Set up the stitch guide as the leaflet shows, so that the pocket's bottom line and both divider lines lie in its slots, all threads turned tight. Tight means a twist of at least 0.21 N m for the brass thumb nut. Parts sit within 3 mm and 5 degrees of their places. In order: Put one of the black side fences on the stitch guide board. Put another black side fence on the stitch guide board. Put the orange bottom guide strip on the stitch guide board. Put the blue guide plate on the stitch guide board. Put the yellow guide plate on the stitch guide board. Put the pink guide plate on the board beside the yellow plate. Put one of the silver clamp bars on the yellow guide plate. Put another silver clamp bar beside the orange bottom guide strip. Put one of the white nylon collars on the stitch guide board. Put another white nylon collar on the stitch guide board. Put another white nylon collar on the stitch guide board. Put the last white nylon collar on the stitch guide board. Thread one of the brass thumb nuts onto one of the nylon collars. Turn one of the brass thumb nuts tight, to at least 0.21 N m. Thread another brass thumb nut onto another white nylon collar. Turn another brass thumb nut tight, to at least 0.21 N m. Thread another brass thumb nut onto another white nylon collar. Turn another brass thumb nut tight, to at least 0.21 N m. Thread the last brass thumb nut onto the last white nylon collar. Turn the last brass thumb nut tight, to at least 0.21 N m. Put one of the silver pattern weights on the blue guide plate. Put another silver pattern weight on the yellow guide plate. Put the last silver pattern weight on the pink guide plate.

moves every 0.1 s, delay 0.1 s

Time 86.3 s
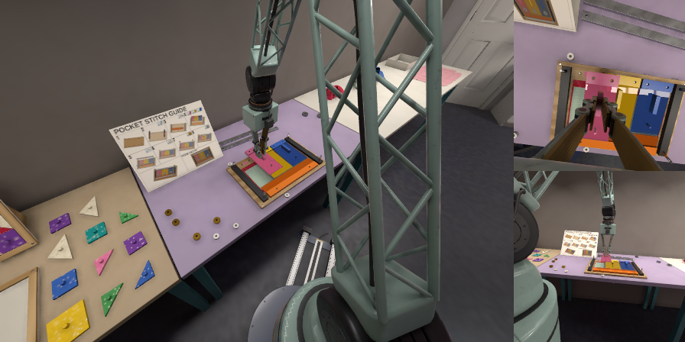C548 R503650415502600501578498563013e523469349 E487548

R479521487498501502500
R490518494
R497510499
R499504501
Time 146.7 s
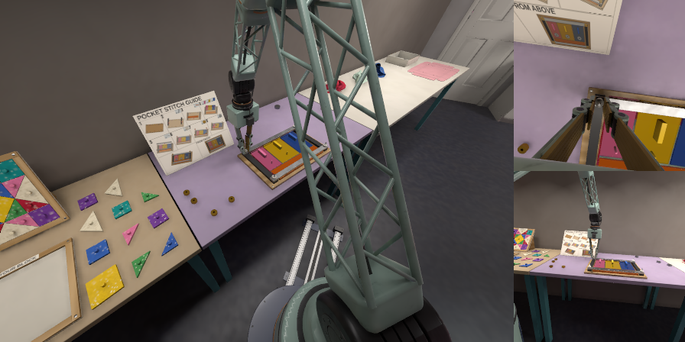C548 R486660437500600500579500562021e511486365 E487548

hold
hold
hold
R500495500
R500487500
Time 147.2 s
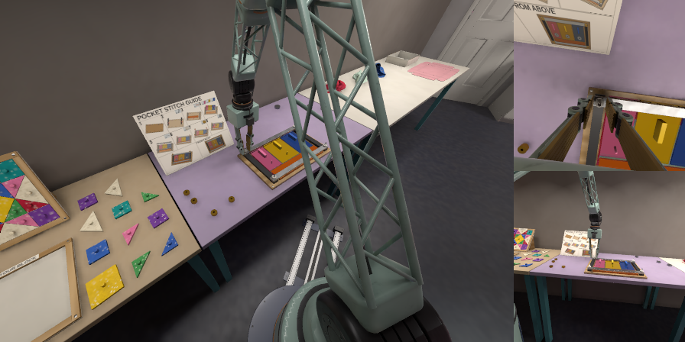C548 R486660437500600500579500562034e511486365 E487548

R497476497
R493468491500499500500
R485471480500497500509
R476482468499493500500
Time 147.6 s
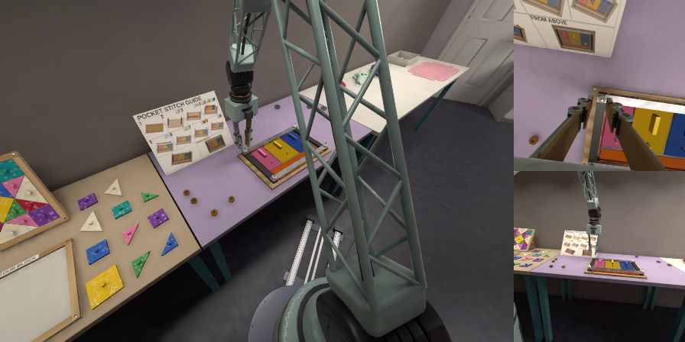C548 R484649435500600501578500563034e512481359 E487548

R469495460499490500500
R468500456499488500500
R468500456499487500500
R468500456499487500500
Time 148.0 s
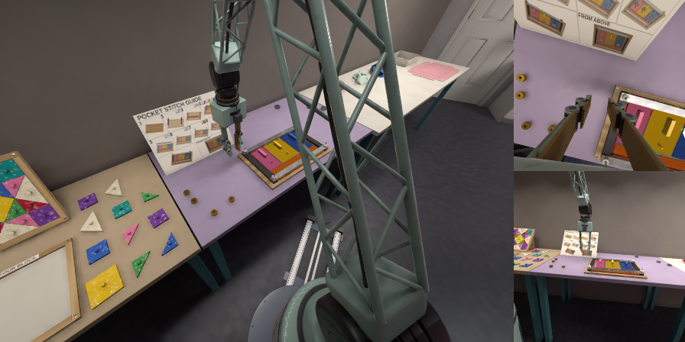C548 R471647418500600501568499573043e506474349 E487548

R467500457498487500500
R467499457498487501500
R467501457498487501500
R468501456499487501500
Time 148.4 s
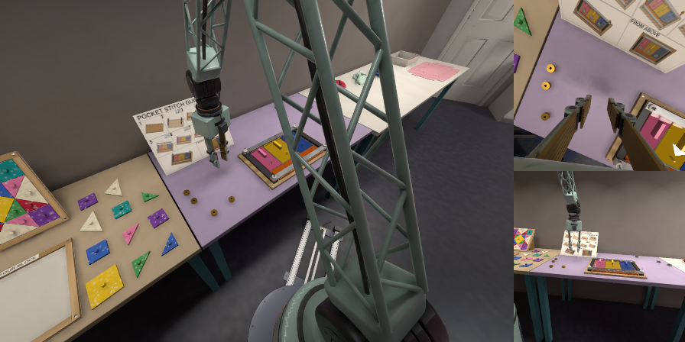C548 R458647400500600501553499585043e498470338 E487548

R468501457499487501500
R468502457498487501500
R468506458498487501500
R468509457498487500500
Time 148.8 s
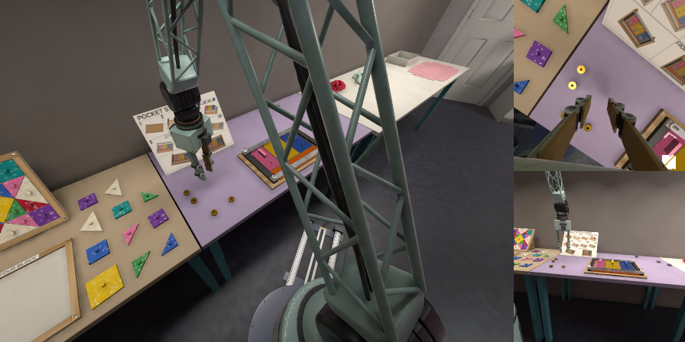C548 R445647382500600501536499593043e490467329 E487548

R471513461498487501500
R475518467498487501500
R483520477498489501500
R490518487498491501500
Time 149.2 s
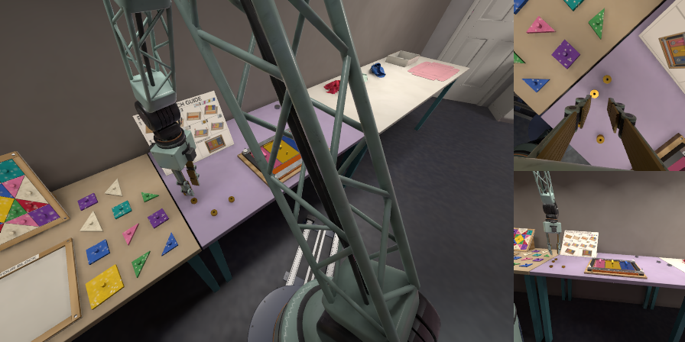C548 R434653367501600501518499598043e480469322 E487548

R496513495499494501500
hold
hold
hold
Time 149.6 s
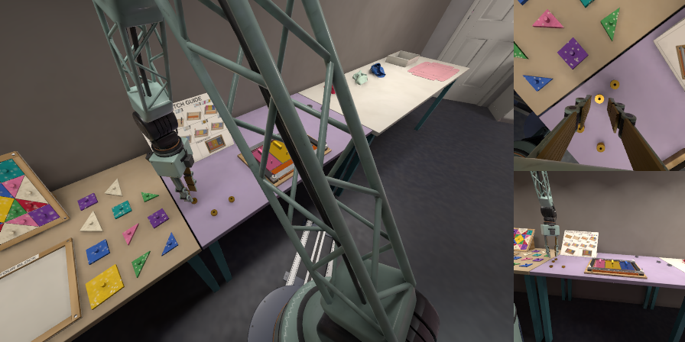C548 R432657365501600500511500599043e476472323 E487548

hold
R501509500
R501518500
R500524500
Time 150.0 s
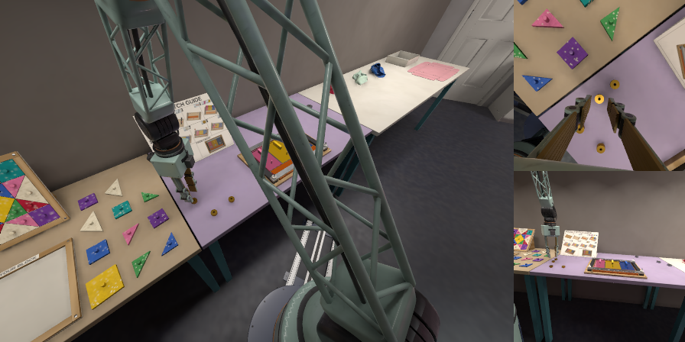C548 R432660365500600500512500599043e476472324 E487548

R500522500
R500518500
R501513500
R500507500
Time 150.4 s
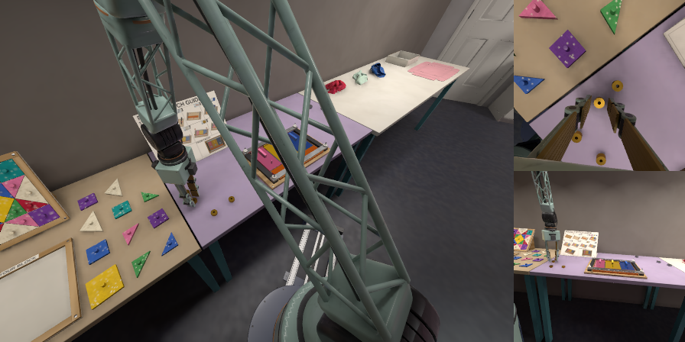C548 R432668365501600500512500599043e471478328 E487548

R500502500
hold
R500499500500500501476
hold
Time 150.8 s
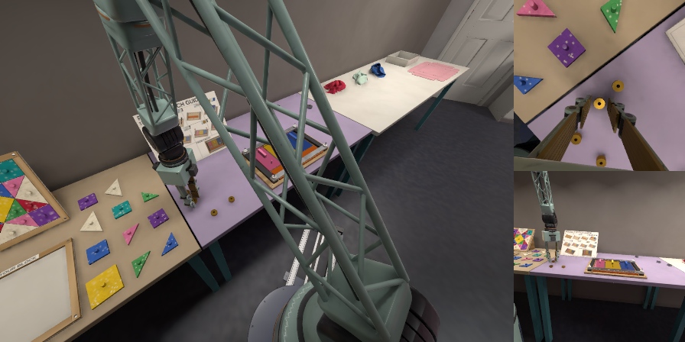C548 R432669365500600500512500599043e470479329 E487548

hold
hold
hold
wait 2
R500500500500500500490
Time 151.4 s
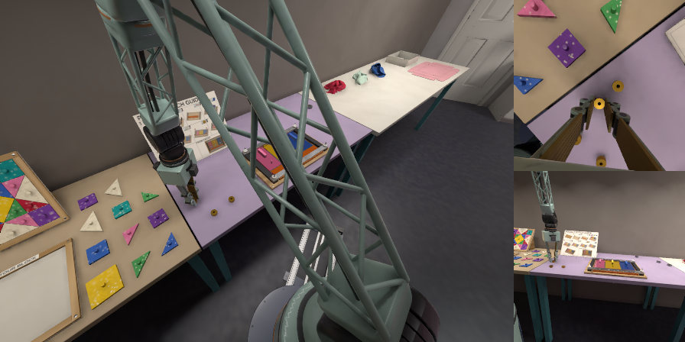C548 R432669365500600500512500599025e470479329 E487548

hold
hold
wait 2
R500490500
R503480502
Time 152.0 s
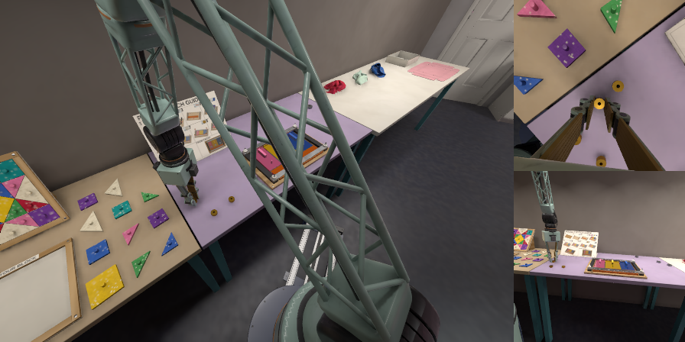C548 R432669365500600500512500599025e470479329 E487548

R513468507500497499500
R525465513500494499500
R537469518499491500500
R543478523499490500500
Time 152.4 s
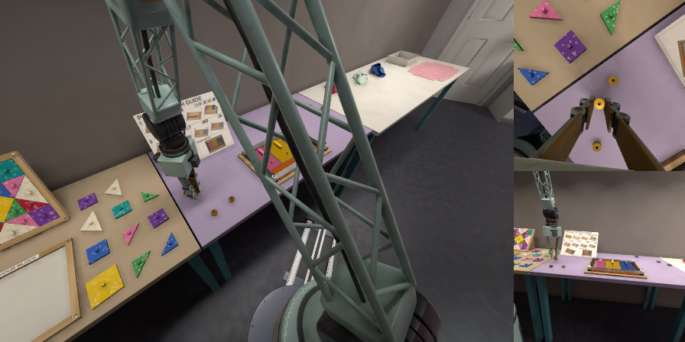C548 R437658368500600500507500600025e479471326 E487548

R547486525500490499500
R549490525500490498500
R550493525501489498500
R550496526501489498500
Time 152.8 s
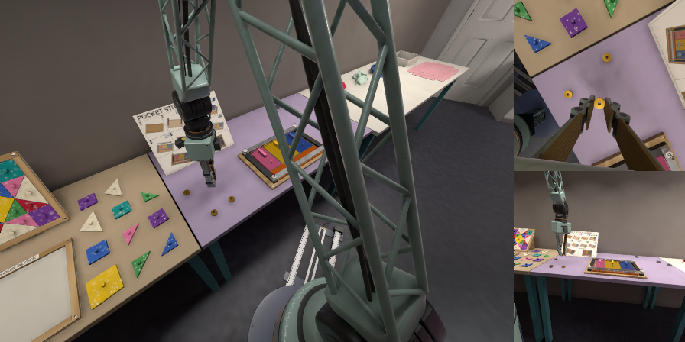C548 R456650378498600499493501600025e495465329 E487548

R551498526501489498500
R551500526501489498500
R551500526501490497500
R550500525501490497500
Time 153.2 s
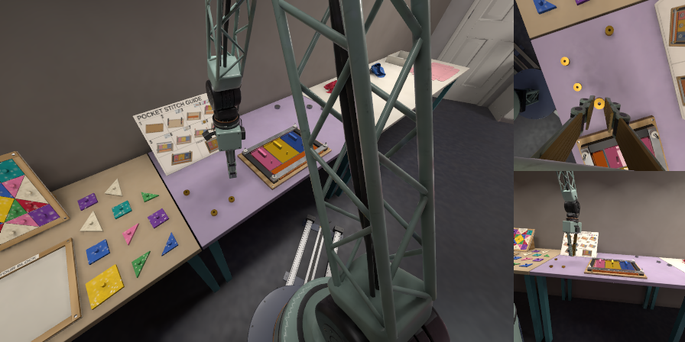C548 R477649388498600499476500597025e508464334 E487548

R550501526501489498500
R551501526501489498500
R551501526501490498500
R550501526501490498500
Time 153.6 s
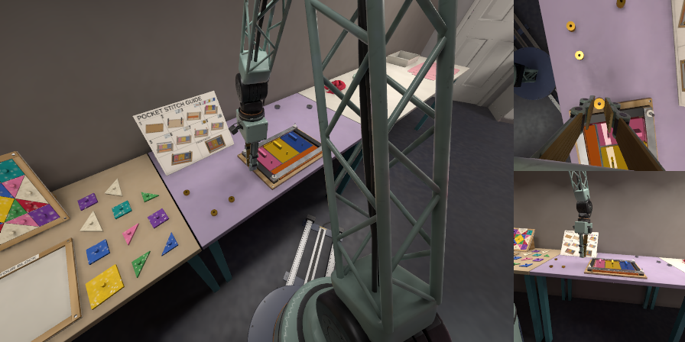C548 R497649399498600499462500592025e520464340 E487548

R550502526501489498500
R551502526501489498500
R551501526501489498500
R550500526501490498500
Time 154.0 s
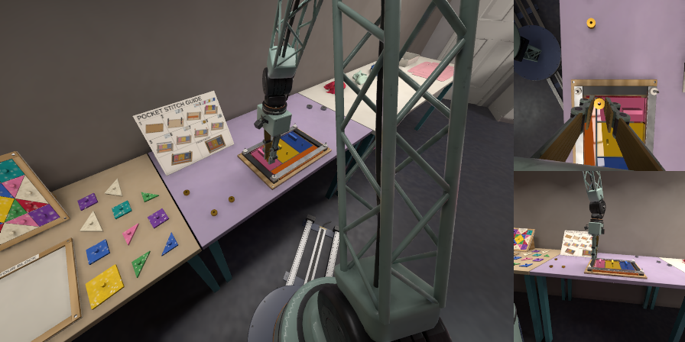C548 R518649410498600499448500585025e532466346 E487548

R550501526501490498500
R551501526501489497500
R551502526501489498500
R550501526501489498500
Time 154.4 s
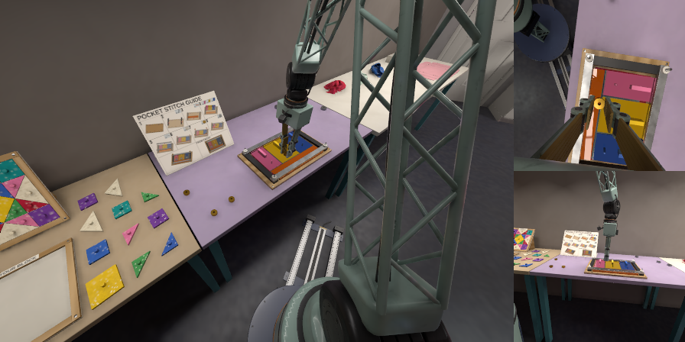C548 R539649421498600499435500576025e544469352 E487548

R550501526501490498500
R550501527501490498500
R551501527501489498500
R551501527501489498500
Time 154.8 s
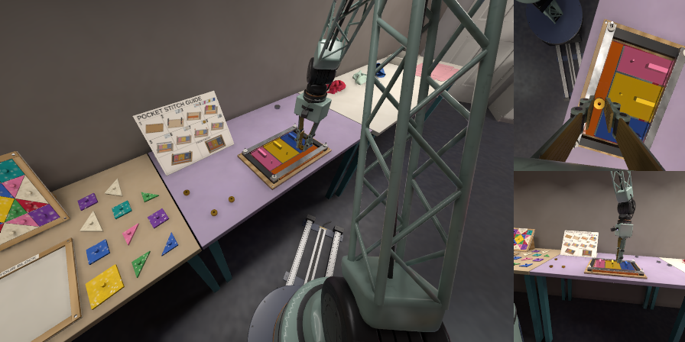C548 R560649431499600499425500566025e556473357 E487548

R550502526501489498500
R549502526502490498500
R546503524502490499500
R540505520501490499500
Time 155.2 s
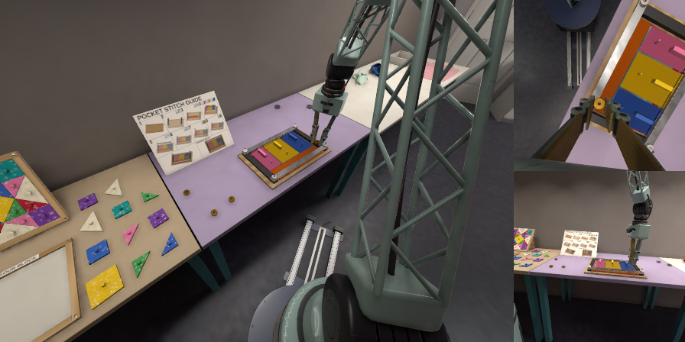C548 R580649442499600499415500553025e567479363 E487548

R529508515501491498500
R517509510501494498500
R507505504501497498500
R502503501
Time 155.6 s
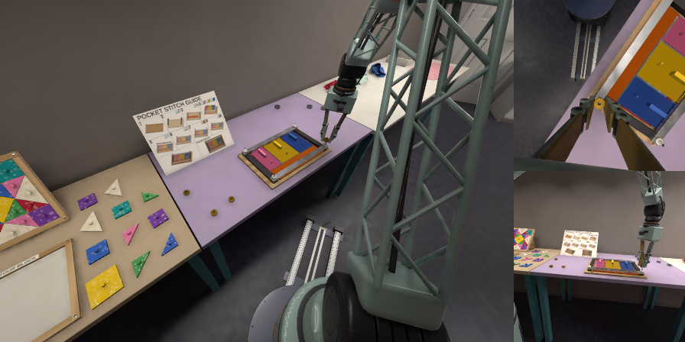C548 R593651449499600499409500542025e575484367 E487548

hold
hold
R500502500
R500503500
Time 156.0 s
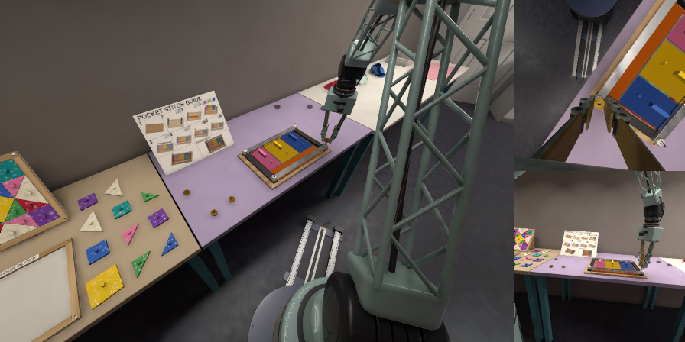C548 R594652449500600500409500541025e575484367 E487548

R500504500
R500505500
R500507500
R500509500
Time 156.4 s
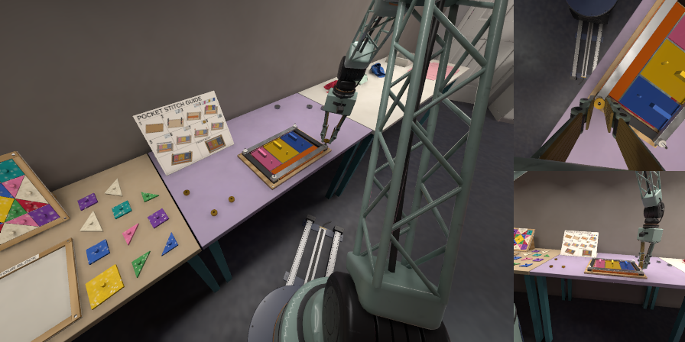C548 R594653449500600500409500542025e575485368 E487548

R500507500
R500505500500503500500
R500502500500517500500
R500502500500533500500
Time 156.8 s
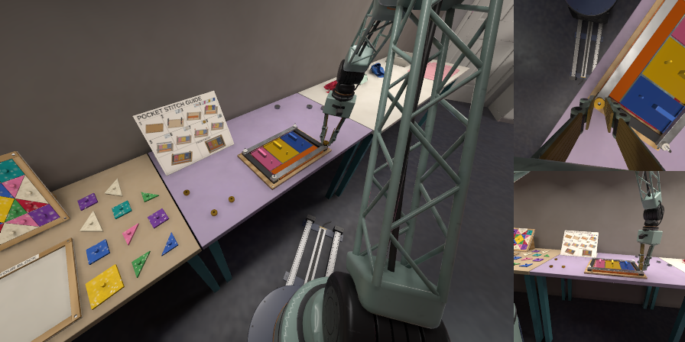C548 R594656449500600500410500543025e575487369 E487548

R500502500500542500500
R500502500500543500500
R500502500500543499500
R500502500500543499500
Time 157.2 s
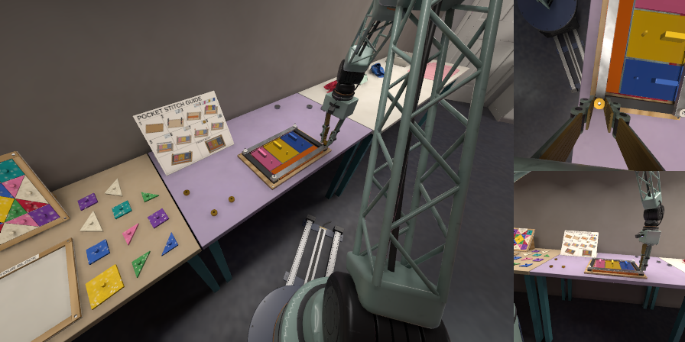C548 R594656449500600500444500583025e575487369 E487548

R499502500500543500500
R500502500500544500500
R500502500500544500500
R500502500500543500500
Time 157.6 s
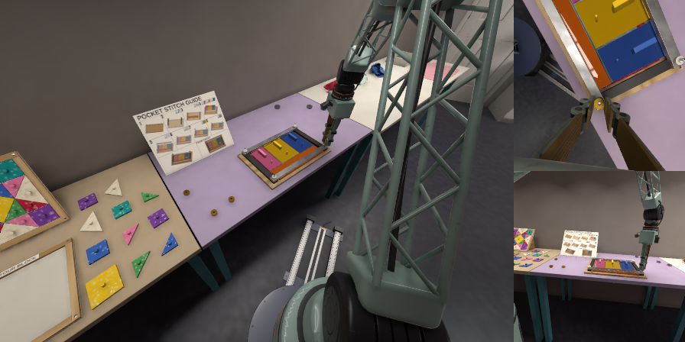C548 R594656449500600499504501600025e575487369 E487548

R500502500500543500500
R500502500500543500500
R500502500500543500500
R500502500500544500500
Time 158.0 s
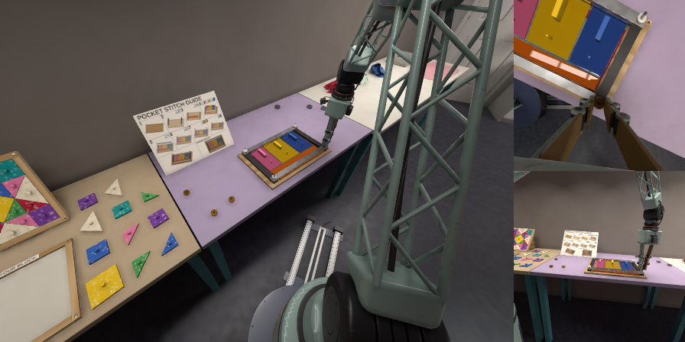C548 R594656449500600500561500579025e575487369 E487548

R499502500500544500500
R500502500500543500500
R500502500500543500500
R500502500500543500500
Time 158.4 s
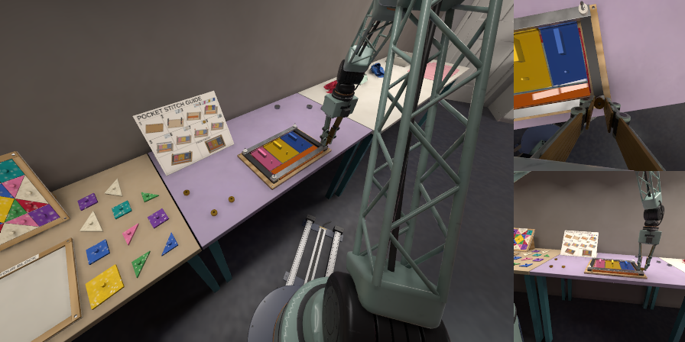C548 R594656449500600500596500528025e575487369 E487548

R499502500500542499500
R499502500500542500500
R499502500500542500500
R500502500500542500500
